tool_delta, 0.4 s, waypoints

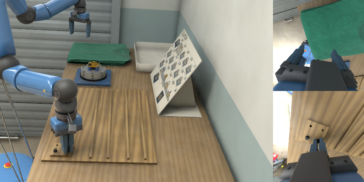R -188 739 981, 0 100 0, 84 0 54, 9. L -278 640 1919, 0 100 0, 94 0 -35, 94. Base. Camera 777, 3 46 89, 100 -7 0

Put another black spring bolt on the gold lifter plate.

R501501483500500500491 L500500500 B500500500
